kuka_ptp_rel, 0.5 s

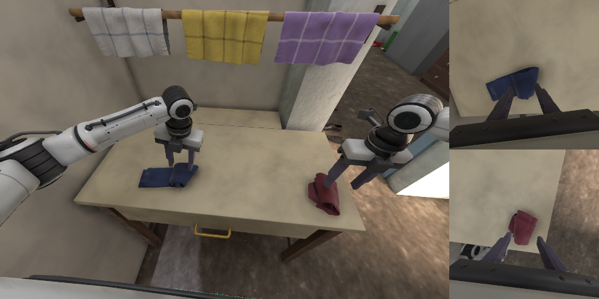R joints 90 62 -100 105 88 -80 -137, 443 -320 888, 0 1 -100, 0 -100 -1, 71. L joints 64 32 -69 94 62 -105 53, 483 195 862, 1 17 -98, -4 -98 -17, 57. Torso joints 375. Base. Head 6 49. Camera 148 8 1341, 66 7 -75, 10 -100 0

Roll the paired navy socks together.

L: PTP_REL {A1 -0.54, A2 -1.23, A3 -1.27, A4 -1.07, A5 -1.21, A6 1.01, A7 -0.39}
L: GRIP(60.7)
